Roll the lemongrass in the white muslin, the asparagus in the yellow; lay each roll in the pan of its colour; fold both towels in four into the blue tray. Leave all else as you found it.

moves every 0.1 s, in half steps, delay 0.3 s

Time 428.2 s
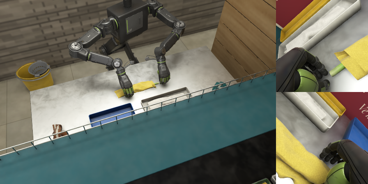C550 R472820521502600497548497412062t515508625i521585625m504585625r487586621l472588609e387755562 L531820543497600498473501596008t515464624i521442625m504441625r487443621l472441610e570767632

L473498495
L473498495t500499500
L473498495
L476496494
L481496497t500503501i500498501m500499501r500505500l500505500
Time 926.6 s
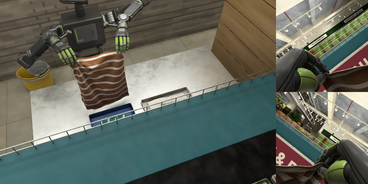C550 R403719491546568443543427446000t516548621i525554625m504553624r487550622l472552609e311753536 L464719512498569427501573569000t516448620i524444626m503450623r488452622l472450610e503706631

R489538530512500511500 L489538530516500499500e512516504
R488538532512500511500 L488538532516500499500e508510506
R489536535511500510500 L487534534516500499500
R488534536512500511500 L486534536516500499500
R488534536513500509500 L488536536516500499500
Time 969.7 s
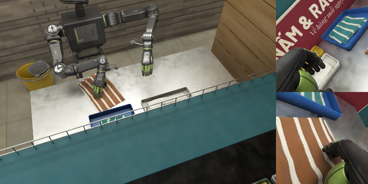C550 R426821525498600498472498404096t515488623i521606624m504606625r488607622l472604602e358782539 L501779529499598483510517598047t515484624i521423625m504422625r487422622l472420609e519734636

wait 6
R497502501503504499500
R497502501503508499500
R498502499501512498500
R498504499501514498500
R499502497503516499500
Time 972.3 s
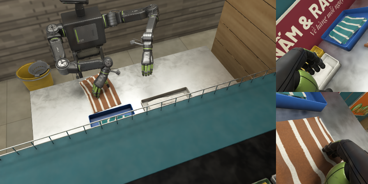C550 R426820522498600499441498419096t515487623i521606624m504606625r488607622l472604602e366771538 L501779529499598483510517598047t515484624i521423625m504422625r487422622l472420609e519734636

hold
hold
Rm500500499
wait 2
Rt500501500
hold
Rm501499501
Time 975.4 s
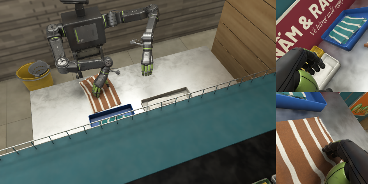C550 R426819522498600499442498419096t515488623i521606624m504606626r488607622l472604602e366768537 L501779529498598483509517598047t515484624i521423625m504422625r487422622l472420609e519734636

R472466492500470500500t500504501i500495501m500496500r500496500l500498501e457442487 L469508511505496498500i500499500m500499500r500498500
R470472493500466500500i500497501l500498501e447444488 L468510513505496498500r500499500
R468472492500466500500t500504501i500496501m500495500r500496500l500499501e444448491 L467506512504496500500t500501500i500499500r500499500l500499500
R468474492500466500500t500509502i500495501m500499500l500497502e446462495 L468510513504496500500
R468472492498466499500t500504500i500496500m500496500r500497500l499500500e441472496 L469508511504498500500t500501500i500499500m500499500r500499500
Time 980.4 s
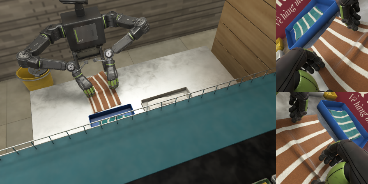C550 R405814516502600498573498432046t515516624i521577625m504578625r488579622l473581609e311751536 L440815534500600498488502599053t515487624i521419625m504419625r487419622l472417610e499735594

hold
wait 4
L501496503
hold
L501498503
hold
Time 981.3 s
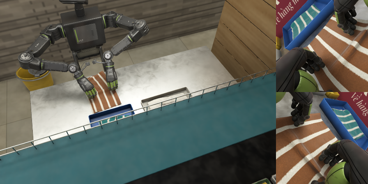C550 R406817517502600498573497432047t515516624i521577625m504578625r488579622l473581609e312753536 L439818533500600498487502599053t515487624i521419625m504419625r487419622l472417610e498737592

hold
L499500502
R501502503 L499502502
R501506503 L500504500
R499506502 L502504501
R499506502 L501504503
R499506502 L501504503
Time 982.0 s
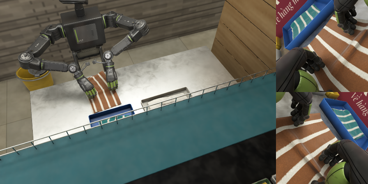C550 R406818517502600498573497432047t515516624i521577625m504578625r488579622l473581609e312754536 L439818533500600498487502599053t515487624i521419625m504419625r487419622l472417610e498737592

R501506503 L499504502
R502504501 L499502502
R500504500 L499502502
R499506502 L501502503
L502502501
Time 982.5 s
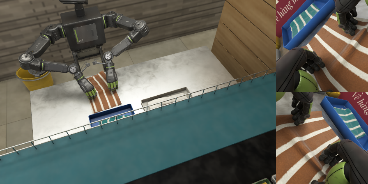C550 R406820517502600498573497432047t515516624i521577625m504578625r488579622l473581609e312754536 L439819533500600498487502599053t515487624i521419625m504419625r487419622l472417610e498738591

hold
hold
Lt499500500
Rt501501500
R499506502500500500500 L499500502
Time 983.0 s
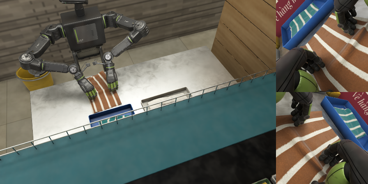C550 R406820517502600498573498432048t515515624i521577625m504578625r488579622l473581609e313755536 L439820533500600498487502599053t516487624i521419625m504419625r487419622l472417610e498739591

R499506502502500501500 L499502502502500501500
R499504502 L499504502
L502504501503500499500
R499504502 Lm501500500
R499506502 L501504503
Rm500499500
Lt500500501
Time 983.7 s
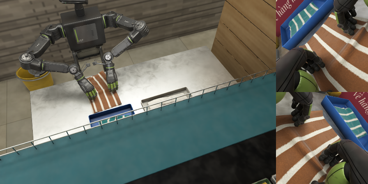C550 R406820517501600499573499432048t515516624i521577625m504578625r488579622l473581609e313754535 L439820533500600499487501599053t515487624i521419625m504420625r487419622l472417610e498739591

Lm500499501
Rt501502500
Lm500499500
Lt500501500
L501506503
hold
Rt501502501
hold
Lt500501499
hold
Rt501506499i500497500m500499500r500493500l500493500 Lt500495499i500503500m500501500r500506500l500506500
Rt501516497i500492499m500496499 L500506504t501482498i499509499m500504499
Rt502524495i500488498m500493499 Lt502471495i499515498m500508499r500505500
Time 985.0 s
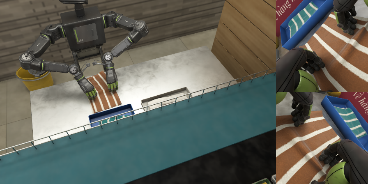C550 R406820516501600500573499432047t515516625i521577625m504577625r488579622l473581609e313754535 L439820533501600499487501599053t515487625i521419625m504419625r487419622l472417610e497738591

Ri500490498m500493499r500496500l500497500 L500508504t502473494i499516498m500509499r500504500l500503500
Rt501515496i499490498m500493499r500495500l500496500 Lt502482495i500514498m500509499r500506500l500506500
R498504504499500502500t500504500i500495500r500494500l500494500 Lt500497500i500508499m500506500r500508500l500508500
R496506503t499497502i500498501m500497501r500495500l500494500 Lt499505503i500503500m500504501r500508500l501508500
Rt499494503i500500501m500498501r500495500l500495500 L503506506t499508504i500501501r500507500l501506500
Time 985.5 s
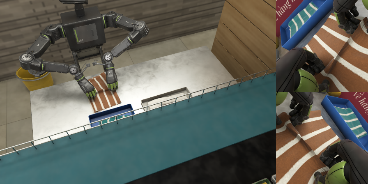C550 R407820516501600499574498432018t517537621i521567624m504572624r488571622l473573609e313755535 L439821533500600499488501599017t516462620i521431624m504427624r487425622l472424610e497739591

R496508503t499494502m500498501l500496500 Lt499508503i500500501l500505500
Rt499495502m500498501r500497500l500497500 L503508504t499506502m500501501r500504500l500504500
Rt499495501i500501500 Lt499505501i500499501m500500501r500501500l500501500
Rt499492502i500503501m499500501r499502500l499503500 Lt500507501i500496501m500498501r500497500l500496500
Rt499490502i500505501m499502501r499507500l500507500 Lt500510502i500493501m500495501r500492500l500492500
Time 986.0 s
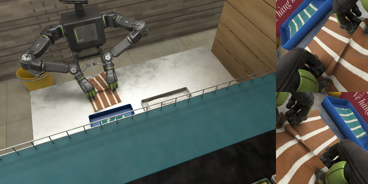C550 R407820516502600498574498433013t516537622i521563624m505567624r488563622l473564609e313755535 L439821533500600498488502599014t516464622i521437624m504434624r487437622l472435610e497739591

Rt499490502i500505501r500507500l500507500 Lt500510502i500492501m500495501r500491500l500492500
Rt500490502i500505501m500503501 L502508505t500510501i500492501m499495501
Rt500490501i501504500 L502508505t500510501i500494501m499496501
R496510503t500489501 Lt500509501i500495501
R496508503t499490501i501503500m500502500 L503508504t500507501i500495501m500497501
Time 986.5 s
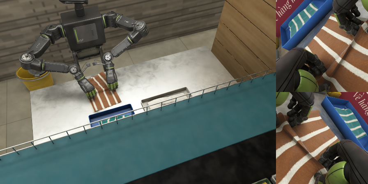C550 R407820517501600498574498432020t515532623i521566625m504567625r487568622l473570609e313755535 L439821533500600498488502599024t515471623i521433625m504432625r487431622l472429610e497739591

Rt500502500i500498500m500499500r500494500l500495500 L503506504t500496500i500501500m500501500r500506500l500505500
Rt501516497i499491499m500496499 Lt501482496i500508498m500505499
Rt502527492i499486497m500493498 Lt503471492i500514497m500508498
Rt503527490i499486496m500492498l500498500 Lt503473490i500515496m500508498r500502500l500502500
Ri499488496m500493498r500498500l500497500 L502506505t502483493i499512497m500507498r500503500l500503500
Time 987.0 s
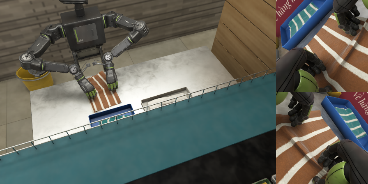C550 R407820516501600499574498432027t515526624i521569625m504568625r488566622l473568609e313754535 L439820533500600499488501599032t515476624i521430625m504429625r487432622l472430610e497739591

Rt501512495r500497500l500496500 Li499510497m500506499r500504500l500504500
R496506503t501510496m500496499 Lt500491497r500504500l500504500
Rt501507498i500491498m500497500r500497499l500497500 L502508505t500494498i500509498r500503500l500503500
R497508501t500503499i500493498 Lt500498500i500507499m500501500r500503500l500503500
Rt500500501i500494499m500498500r500497500l500498500 Lt499502502i500504500m500500501
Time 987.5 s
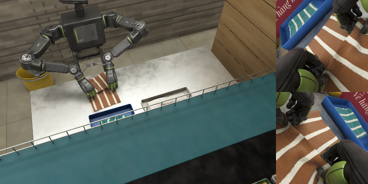C550 R407821517501600499574498432001t517546619i521562624m504561623r488562622l473564609e313755535 L439821533500600499488501599001t517454619i521439623m504439623r487437622l472435610e497739591

Rt500507498i500491498m500496500l500498500 Lt500495498i499508498m500503500r500502500l500502500
R496510503t501510496i500490497m500496499 Lt500491497i499509498m500504500r500502500l500502500
Rt501516493i499487496m500494498r500498500 Lt501484493i499513496m500505498
Rt501517492i499486495m500494498l500499500 L503508506t502483492i499514495m501506498r500502500l500502500
R496510503t501518492 Lt502482491i499515495
Rt502518491i499485494m501493497r500498499l500498500 Lr500502500
R496508503 Lt502482491m500506498l501501500
Rt502518491i500484494 Lt502481491m500507498l501501500
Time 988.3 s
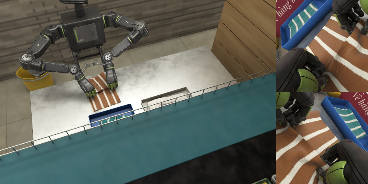C550 R407820516502600498574498432000t517545621i521561625m504559624r488557622l473558609e313755535 L439821533500600498488502599000t517455621i521440625m505441624r487444622l472442610e497739591

Li499516494r500501500
Lm500507497l500501500
Lt502480490r500501500l500502500
Li500517494
hold
R496508503t502521489i498482493m500492497 L503508506t502477488i499518493m501508496
R496504503t502522489 L502504505i498518493r500501500
R496500503 L503498506t502476487m500509496
R496494503t502522488i499481493m500491497r500498500l500499500 L503494506i499519492
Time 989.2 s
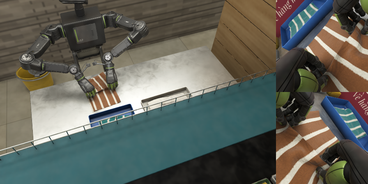C550 R407820516502600498574498432000t517545621i522561625m505559624r487556622l473557609e313755535 L439820533500600498487502599000t517455621i522441625m504442625r487446622l473444610e497739591

R496486503 L504486505500500500500i499520492
R496480500t502523488i500480492m500490496 L504480505
R496476498500502500500r500499500l500499500 L504478505498500499500t503476487
R496474498i500479492r500499500 L506474501
R497472496498502499500 L507470499498502499500
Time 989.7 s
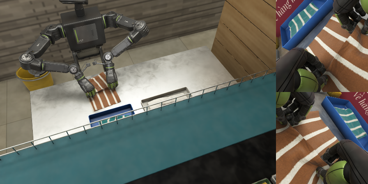C550 R407819517501600499574499433000t517546621i520561625m504558625r487555622l473556609e313754535 L439819533500600499488501599000t516455621i520440625m503442624r487446622l473444610e498738591

R499466493498504499500r500499500 L509466496r500501500l500501500
R501462494498504499500t502524487m501490496l500499500 L510464494498502499500
R501462494496504498500r500499500 L511462492496504498500
R501460494496504498500 L511460492
R501460494498504499500r500499500 L508460493498502499500
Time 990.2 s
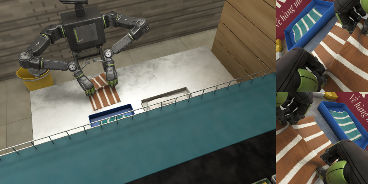C550 R407812516502600499573498431000t517545621i521561626m503558625r487554622l473555609e312751536 L440812532500600497489503599000t516455621i519440625m503442624r487447622l473445610e499734594

R502460492498504499500 L509460491496504500500
R502462492496504498500 L511462492
R502462492496504498500 L511460492496502498500
R503460490496504498500 L509460491496504498500e500478513
R502462488496506498500 L510462489496504500500
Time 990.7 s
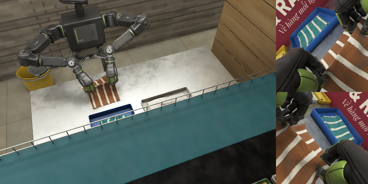C550 R408802514504600497571495429000t517545621i521561626m504558625r487553622l473555609e312746536 L442802529500600495493505600000t516455621i519440625m503442625r487447622l473445610e500729597

R503462486496506498500 L512464486496504500500
R506464485495504497500 L515466483496502500500
R507468483495504497500 L516468481494502499500
R505470482495504497500 L515468481494504499500
R505470482496504495500 L515468481494504499500
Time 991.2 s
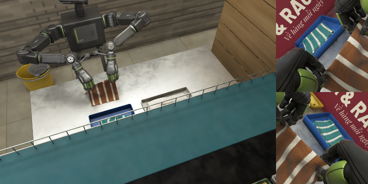C550 R410793511506600494568491427000t517545621i521561626m504558625r487553622l473555609e313743536 L443793526500600491496509600000t516455621i519440625m503442625r487447622l473445610e501725601

R505470482494504495500e504486502 L515466481493504501500
R505470482493506496500 L515468481493504501500
R504472484495506497500 L514470482494504499500
R503476486495504497500 L514472482494502499500
R502478488i498478492 L512476486494502499500
